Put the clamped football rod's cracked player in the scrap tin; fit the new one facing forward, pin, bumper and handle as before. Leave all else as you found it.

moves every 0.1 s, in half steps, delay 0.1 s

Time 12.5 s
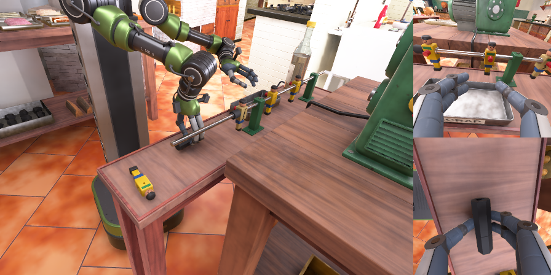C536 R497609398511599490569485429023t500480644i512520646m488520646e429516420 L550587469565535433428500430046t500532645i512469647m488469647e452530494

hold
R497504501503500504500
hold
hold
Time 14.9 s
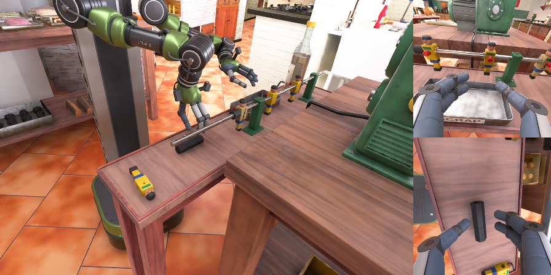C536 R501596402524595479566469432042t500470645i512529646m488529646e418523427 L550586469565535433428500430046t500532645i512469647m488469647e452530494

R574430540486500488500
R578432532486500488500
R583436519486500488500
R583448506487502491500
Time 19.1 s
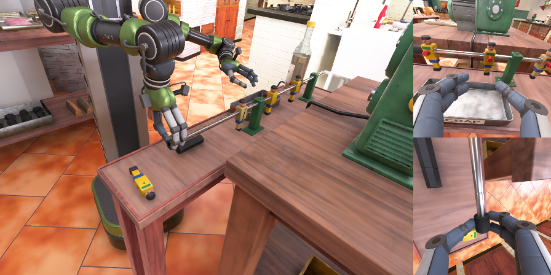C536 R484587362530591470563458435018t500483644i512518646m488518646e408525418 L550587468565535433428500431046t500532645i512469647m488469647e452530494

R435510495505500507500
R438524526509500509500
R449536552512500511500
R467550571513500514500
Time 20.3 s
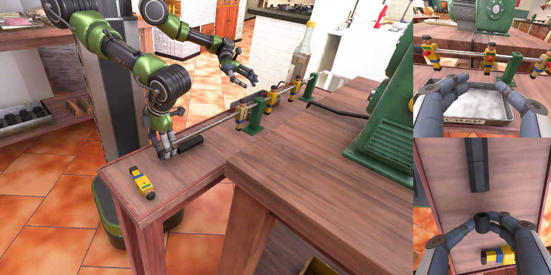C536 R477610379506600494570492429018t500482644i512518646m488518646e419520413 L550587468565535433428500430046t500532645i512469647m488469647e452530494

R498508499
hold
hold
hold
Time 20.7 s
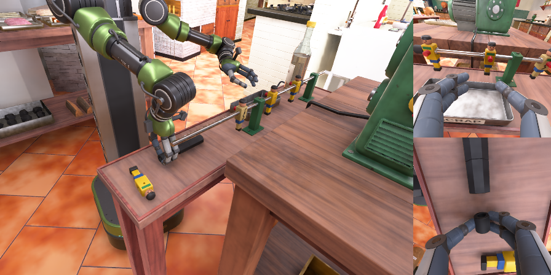C536 R477611379503600497570495429018t500482644i512518646m488518646e423517411 L550587469565535433428500430046t500532645i512469647m488469647e452530494

hold
R497500501t500512495i500489496m500489496
Rt500501500i500499500m500499500
Rt500499500i500501500m500501500
Rt500498500i500503500m500503500
R496492503496500495500t500497500i500504500m500504500
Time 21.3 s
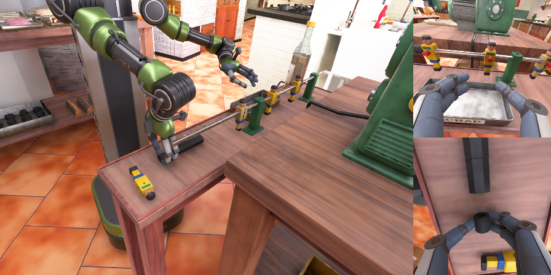C536 R477612379503600496570495429023t500480644i512520646m488520646e422517411 L550587469565535433428500430046t500532645i512469647m488469647e452530494

R495478504491500491500i500503500m500503500
R494460511486496484500i500503500
R497446519482488479500t500498500m500502500
R507448529484474480500t500497501i500502500
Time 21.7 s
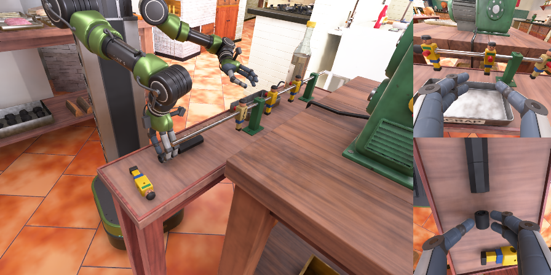C536 R477607380511599490571485431028t500477644i512523646m488523646e414523417 L550587469565535433428500430046t500532645i512469647m488469647e452530494

R523456537486460484500
R537466540492446489500m500501500
R548474546495438493500
R552478546496434495500t500499500
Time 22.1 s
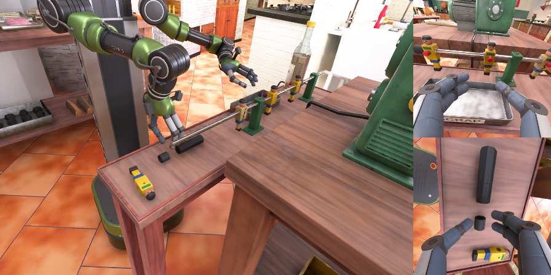C536 R483600386522597489585476453032t500475645i512524646m488524646e410526423 L550586469565535433428500430046t500532645i512469647m488469647e452530494

R553478549496434495500
R551478550494434494500
R549478549494434494500
R549478549493434496500
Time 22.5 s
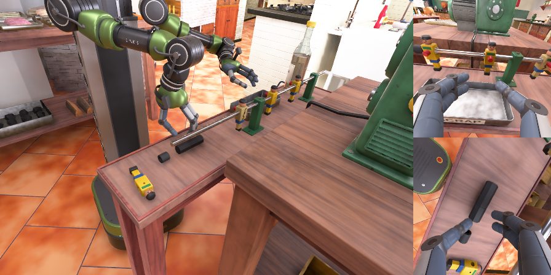C536 R492597394527596495595472489033t500474645i512524646m488524646e414525426 L550587469565535433428500430046t500532645i512469647m488469647e452530494

R552478548495434497500
R553478549495434497500
R552480548496434495500
R552480546496434495500
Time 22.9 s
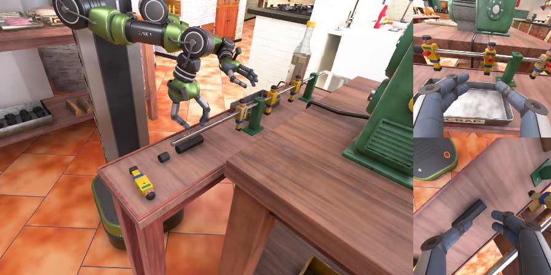C536 R501594402529596503592471526033t500474645i512524646m488524646e418523428 L550587469565535433428500430046t500532645i512469647m488469647e452530494

R552480546496434495500
R552480546496432495500
R555482545496434495500
R555484545496434495500
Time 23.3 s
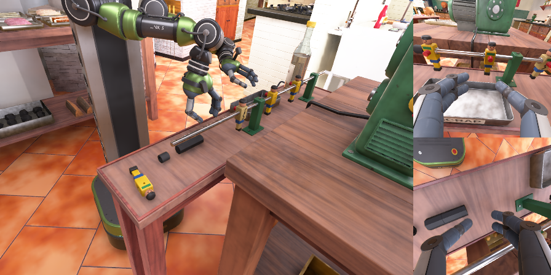C536 R510591410529595512575470559033t500474645i512524646m488524646e423521430 L550587469565535433428500430046t500532645i512469647m488469647e452530494

R555484545494434494500
R554484543494434494500
R553484542496438495500
R541486533496450495500
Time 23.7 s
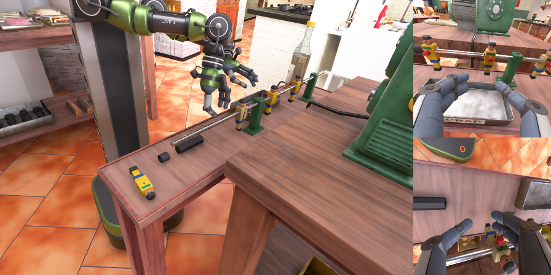C536 R520588417525595519547471583033t500474645i512524646m488524646e429518432 L550587469565535433428500430046t500532645i512469647m488469647e452530494

R530490525497464496500
R515494515
hold
R499498502500498500500
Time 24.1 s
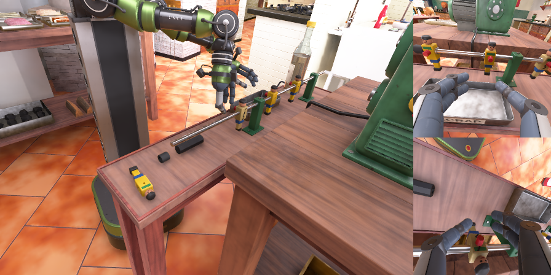C536 R524587420523595522533471590033t500474645i512524646m488524646e432516433 L550587469565535433428500430046t500532645i512469647m488469647e452530494

R497498501
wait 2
R501498498t500504500i500496500m500496500
R505498496
R508498489t500504500i500496500m500496500
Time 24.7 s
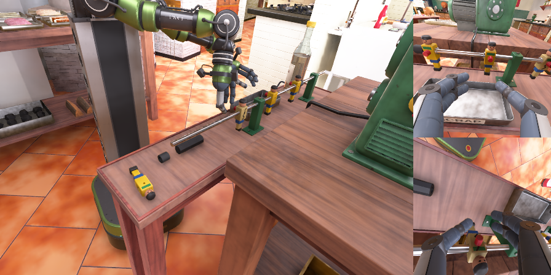C536 R524587420522595522532471590028t500477645i512522646m488522646e433516433 L550587469565535433428500430046t500532645i512469647m488469647e452530494

R512498486t500504500i500496500m500496500
R514498482t500504500i500496500m500496500
R517498482t500504500i500496500m500496500
R517498482t500503499m500498499
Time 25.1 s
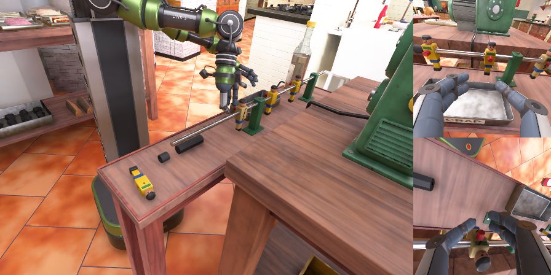C536 R527587417522595522532471590019t500481645i512518646m488517646e436513432 L550587469565535433428500430046t500532645i512469647m488469647e452530494

R516498483t500511496i500492497m500492497
R515498485t500502500i500498500m500499500
R511498488t500508497i500494498m500493498
R505498491498500499500t500506497i500495498m500492498
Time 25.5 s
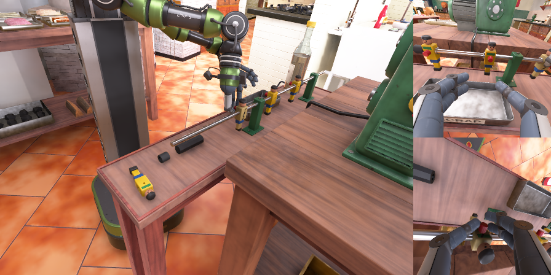C536 R530587415522595522532471590010t500488644i512513645m488515646e440510430 L550587469565535433428500430046t500532645i512469647m488469647e452530494

Rt500505498i500496498m500493498
Rt500502500i500498500
Ri500500501
hold
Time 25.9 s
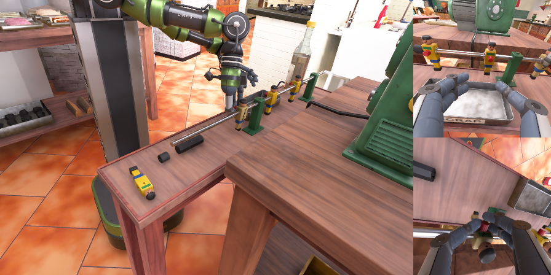C536 R530587415522595522532472590005t500490643i512509644m488515646e440510430 L550587469565535433428500430046t500532645i512469647m488469647e452530494

Rt500501500i500501501m500495499
Rt500506498i500496499m500490497
Rt500515493i500489495m500482493
Rt500520488i500485492m500478490
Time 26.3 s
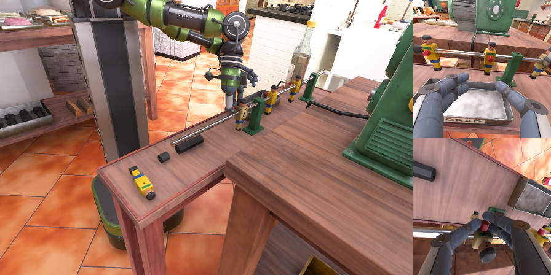C536 R530587414522595522532472590002t500491643i512506643m488515646e440510430 L550587469565535433428500430046t500532645i512469647m488469647e452530494

Rt500518489i500488494m500477490
R499498502t500518490m500475489
R496496503t500516491
R494496508t500516492m500474488
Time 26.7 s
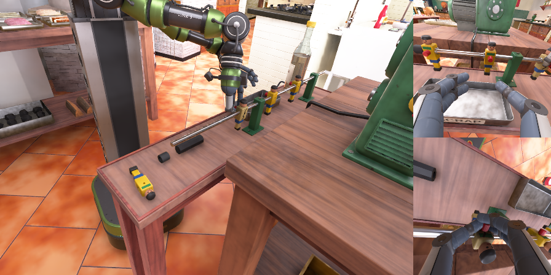C536 R530587414522595522532472590000t500494641i512500641m488515646e440510430 L550587469565535433428500430046t500532645i512469647m488469647e452530494

R486496513
R481498519t500512495i500497500m500478491
R473498524m500479491
R469498529t500516492i500495498m500477489
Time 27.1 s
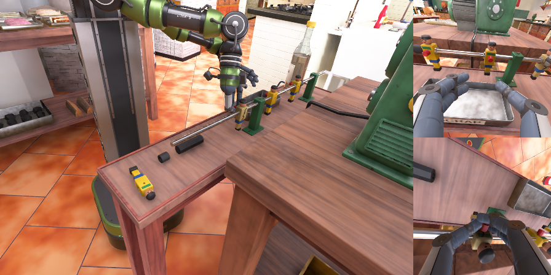C536 R529587416523595521532472590000t500492643i512500642m488514647e437512431 L550587468565535433428500430046t500532645i512469647m488469647e452530494

R465500531t500519490i500493496m500476488
R470500527
R478500520t500517492i500494497
R487498511t500511495i500499499m500480491
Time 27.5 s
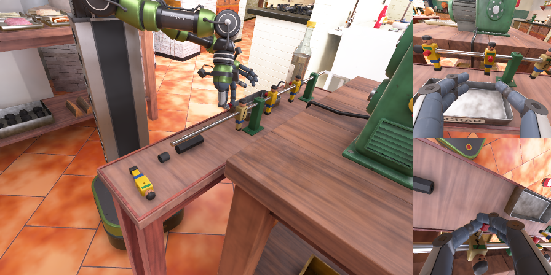C536 R524587421523595521532472590000t500493642i512499641m488515647e432516433 L550586469565535433428500430046t500532645i512469647m488469647e452530494

Rt500505499i500503502m500484494
R496498503m500485494
hold
Rt500507497
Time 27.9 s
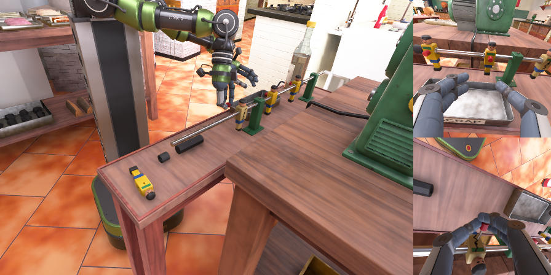C536 R524587421522595522532472590000t500491644i512502643m488514647e432517434 L550587469565535433428500430046t500532645i512469647m488469647e452530494

hold
R494498499 L496498498498500499500
R487498491499500497500t500505498i500502501m500487495 L493502487495498497500
R473498479500500496500t500503499i500503501m500488496 L488504471489496494500
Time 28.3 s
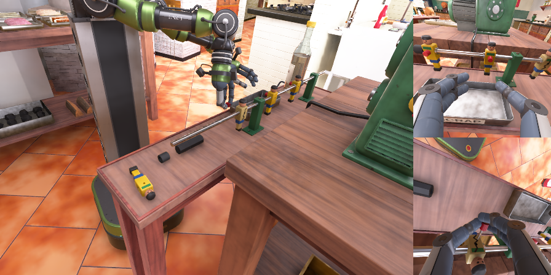C536 R523587421523595522532472590000t500491644i512502643m488514647e431517433 L550587468565534432428499430046t500532645i512469647m488469647e452530495

R446496460498500492500i500503501 L476510444483492489500
R422494442497500489500t500502499i500503501m500489496 L466512419476492485500
R403492430495502488500t500503499m500491497 L459516399474494484500
R394492427494502486500 L455518390475496482500
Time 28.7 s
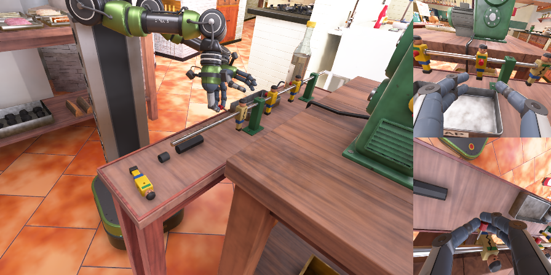C536 R513586413528594520531472591003t500489645i512505644m488513647e418524432 L546588456570521432431496428046t500532645i512469647m488469647e448529497

R389492427494502486500t500505498m500491496 L454520387479498484500
R389492427494500486500t500506498i500499500m500490496 L454520387485500485500
R389490427493500487500t500507497m500489496 L453520389491504486500
R389490427493502487500t500508497i500498499 L450522390497504489500
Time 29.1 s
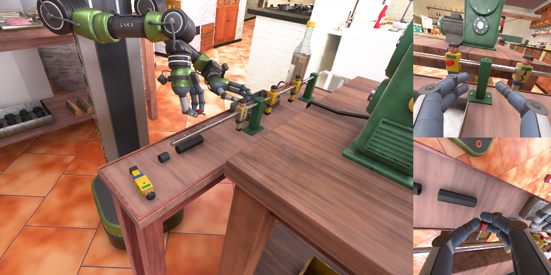C536 R495585400535592517529472591003t500489645i512505644m488513647e398530433 L539591438572508431431495428046t500532645i512469647m488469647e450529507

R388492429491502486500t500509497i500497499m500488496 L446524397500506491500
R388492429492502485500i500498499m500488495 L446526406504506493500
R388492429492502485500t500506498i500500501m500488495 L462522423505504496500
R388490429494502486500t500506497i500501500m500487495 L482516436505504498500
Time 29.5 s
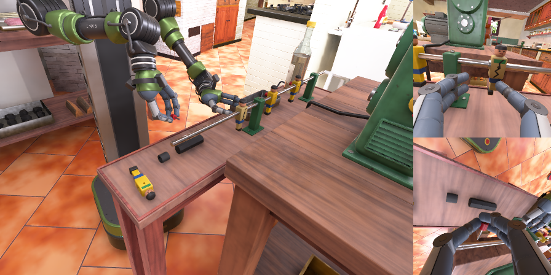C536 R477584388543589513528473592001t500490645i512503644m488514647e382532438 L531596422571506429429499429046t500532645i512469647m488469647e458531512

R388490429493502487500t500503499i500503501m500490496 L507506449503502499500
R388492429493502487500t500504498i500501500m500489496 L520502458
R390492430491502486500t500504499i500502501m500490496 L523500469
R390492430491502486500t500503499m500491497 L519500481
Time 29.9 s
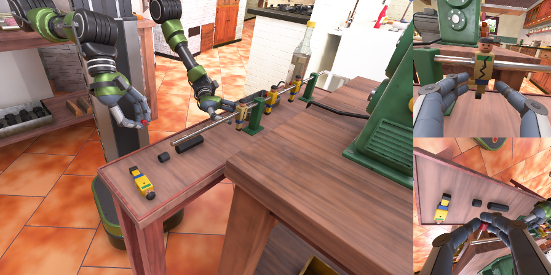C536 R461582377549587510527474593003t500490645i512505644m488513647e374532443 L532597414570506429429500430046t500532645i512469647m488469647e462531510

R390492430491502486500i500502501m500492497 L512498490
R388490429494502486500t500503499m500493497
R392492431493502487500t500504499m500492497 L500498500
R397492434493502487500t500505498i500499499m500491496
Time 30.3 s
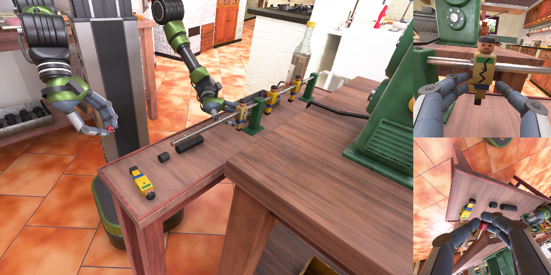C536 R441581364557582507525475594004t500489645i512507645m488513647e372531453 L534597412570506429429500430046t500532645i512469647m488469647e465532507

R417494447494500490500t500506497m500490496
R439494461495500493500t500505498m500491497
R467496478t500503499i500502501m500493498
R484498492
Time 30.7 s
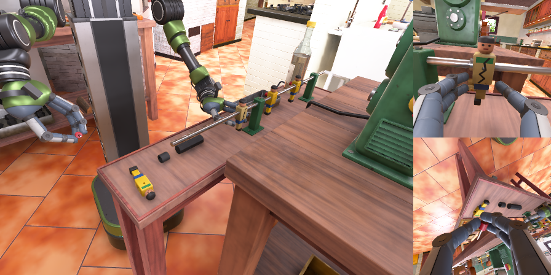C536 R429580356561579504524476594003t500489645i512506644m488513647e376531454 L534597412570506429429500430046t500532645i512469647m488469647e465532507

Rm500493497
hold
hold
hold
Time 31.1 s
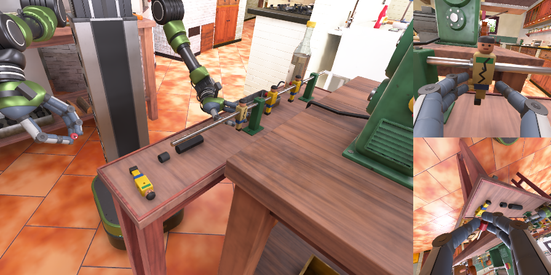C536 R429580356561579504524477594005t500489645i512507645m488513647e376531454 L534597412570506429429500430046t500532645i512469647m488469647e465532507

hold
hold
R501500503
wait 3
Lt500496500i500505500m500505500
Lt500488500i500512500m500512500
Li500512500m500512500
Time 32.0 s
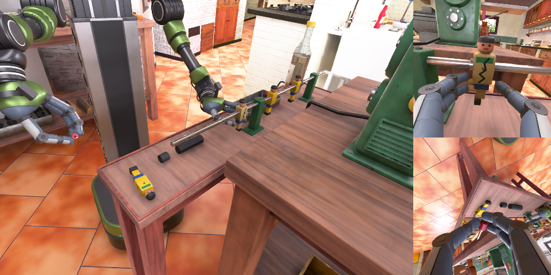C536 R429580356561579504524477594005t500489645i512507645m488513647e376531454 L534597412570506429429500430042t500530645i512471647m488471647e465532507

Lt500488500i500513500m500513500
Lt500497499i500503499m500503499
Lt500488495i500510496m500508496
Lt500479490i500518492m500514493
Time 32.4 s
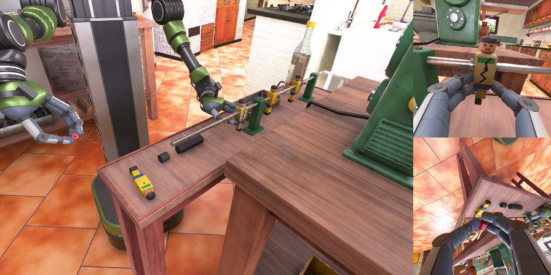C536 R429580356561579504524477594005t500489645i512507645m488513647e376531454 L534597412570506429429500430023t500521645i512479647m488483646e465532507

Lt500475487i500523490m500518492
Lm500516494
L495498497502500501500t500476489i500524490m500516494
L487498491505500503500
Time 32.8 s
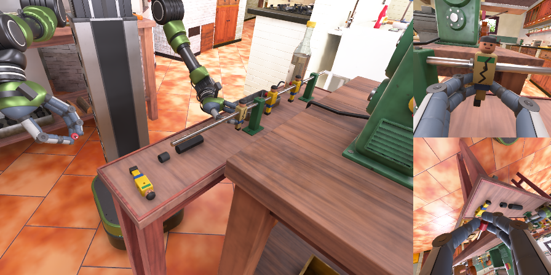C536 R429580356561579504524477594005t500489645i512507645m488513647e376531454 L534597412570507429429500430018t500518644i512480646m488485645e465532507

L466496475512502511500
L448494461521502520500
L433492451528502528500
L428490448535502532500
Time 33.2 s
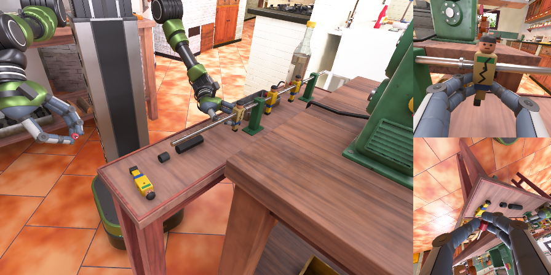C536 R429580356561579504524477594005t500489645i512507645m488513647e376531454 L529596408569517430428500430018t500518644i512479646m488485645e463531513

L429488451535502532500
L438488455533500531500
L444488461528500528500
L448488461526500528500
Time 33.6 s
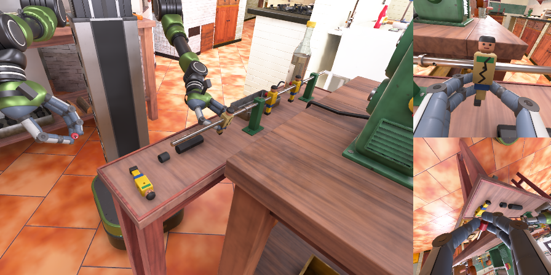C536 R429580356561579504524477594005t500489645i512507645m488513647e376531454 L517595400563543435428501430018t500518644i512479646m488485645e464530517

L446488460528500528500
L446486457531500530500
L443486454533500531500
L437484448536500535500
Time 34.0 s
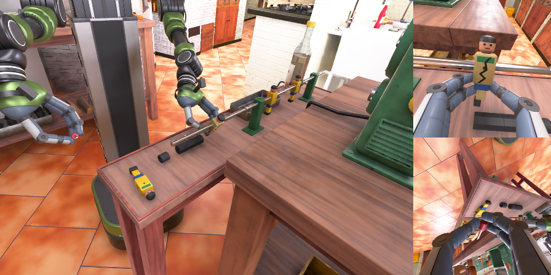C536 R429580356561579504524477594005t500489645i512507645m488513647e376531454 L508594393554562443428500431018t500518644i512479646m488485645e467531514

L428482439538498539500
L421482431536498535500
L418486424529500527500
L415492421518500517500
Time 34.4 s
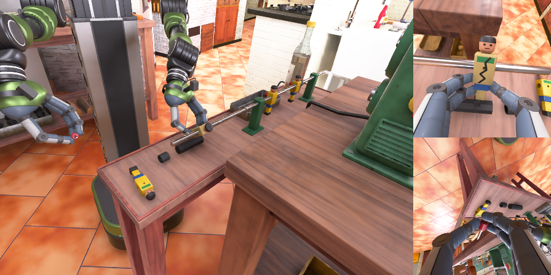C536 R429580356561579504524477594005t500489645i512507645m488513647e376531454 L496592383541581459429500430018t500518644i512479646m488485645e471532500

L415496421
L415496421503502504500
L417498426500504500500
L419494448498512495500
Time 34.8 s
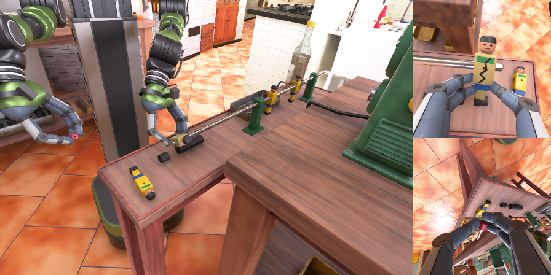C536 R429580356561579504524477594005t500489645i512507645m488513647e376531454 L482592370537586464429501430018t500518644i512479646m488485645e471531487

L425492476500520487500i500525489
L440488518502532476500
L460484549503540465500
Rt500504498m500494498 L494488576506544458500
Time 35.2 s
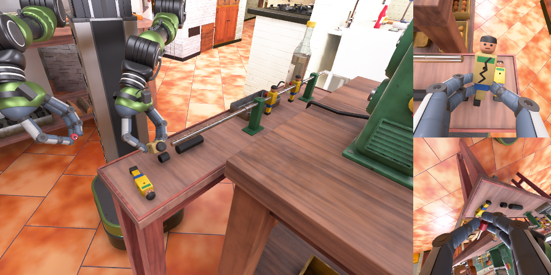C536 R429580356561579504524477594005t500489645i512507645m488513647e375531454 L470590366540582459421508439018t500518644i512480646m488485645e470531487

L527492589510542451500
L557498596516540449500
L576500600519538447500
L586500602523538449500
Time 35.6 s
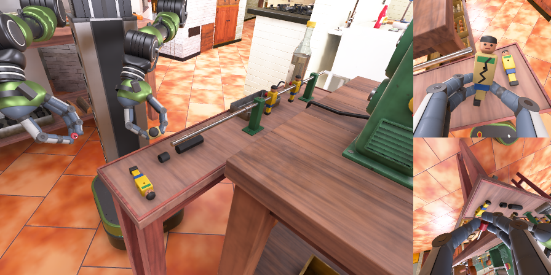C536 R429580356561579504524477594004t500489645i512507645m488514647e376531454 L475589380550573453414534461018t500518644i512480646m488485645e471532501

L588500606526538448500
L589500609528536452500
L589500609532534453500
L592500608534532457500
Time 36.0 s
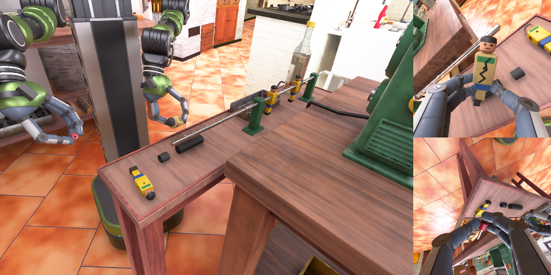C536 R429580356561579504524477594004t500489645i512507645m488514647e376531454 L490589397559564450422562486018t500518644i512480646m488485645e471531515

L593502606539530462500
L593506606541526465500t500477490
L592508604543522471500
L592508604544520476500
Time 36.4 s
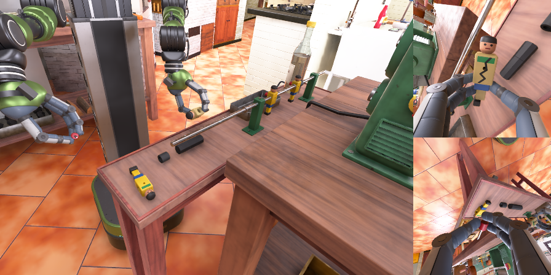C536 R429580356561579504524477594004t500489645i512507645m488514647e376531454 L504589413564560452436576510018t500518644i512480646m488485645e468530522

L592508604546516482500
L594508604545514488500
L594510604545510492500
L595510603545508497500
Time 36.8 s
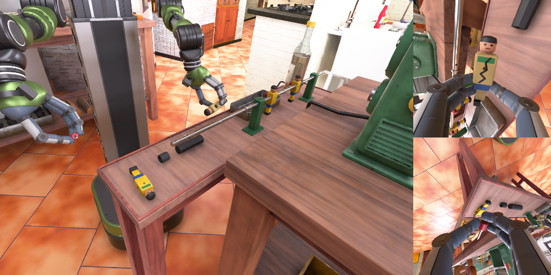C536 R429580356561579504524477594004t500489645i512507645m488514647e376531454 L521591432566565462448576539018t500518644i512480646m488485645e460528525

L595510603544504503500
L596508601541502508500
L597510604541500513500
L598508602538498518500
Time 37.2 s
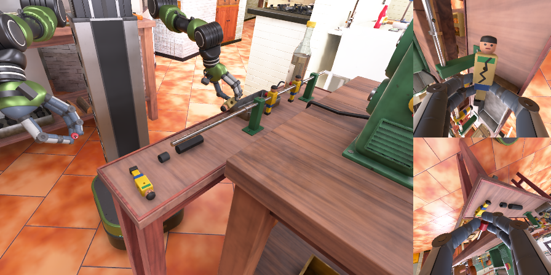C536 R429580356561579504524477594004t500489645i512507645m488514647e376531454 L537593449563574476449563558018t500518644i512480646m488485645e457530517

L599508603538498522500
L598508600534496530500
L595508598530496532500
L579506581523496528500
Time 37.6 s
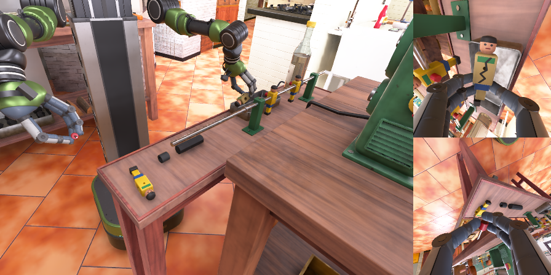C536 R429580356561579504524477594004t500489645i512507645m488514647e376531454 L553595466552585492442542569018t500518644i512480646m488485645e465532505

L562502562517498523500
L537500538511498513500
L518498521
hold
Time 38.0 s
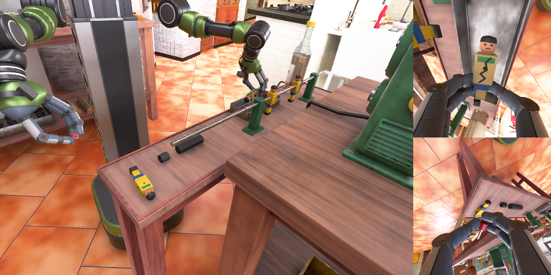C536 R429580356561579504524477594004t500489645i512507645m488514647e376531454 L562596476541591501436528572018t500518644i512480646m488485645e473532500

hold
Lt500478490i500526488
hold
hold
